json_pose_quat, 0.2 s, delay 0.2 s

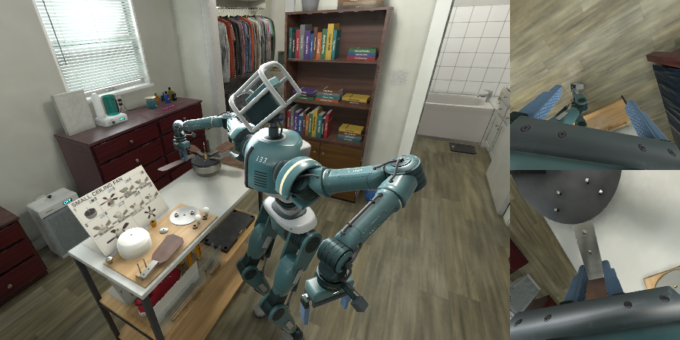R 244 -682 176, 0 0 -100, -35 94 0, 26. L 210 528 231, 1 -1 -100, 99 -16 1, 110. Base. Camera 559 822 906, -41 -77 -49, -87 49 -4
{"right": {"position": [0.244, -0.682, 0.176], "rotation": [0.002, 0.180, -0.984, 0.002], "gripper": 0.026}, "left": {"position": [0.210, 0.528, 0.231], "rotation": [0.006, 0.762, 0.647, 0.001], "gripper": 0.110}, "base": [0.000, 0.000, 0.000]}

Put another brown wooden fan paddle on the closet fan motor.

{"right": {"position": [0.215, -0.736, 0.166], "rotation": [0.004, 0.023, -1.000, 0.003], "gripper": 0.000}, "left": {"position": [0.210, 0.529, 0.231]}}
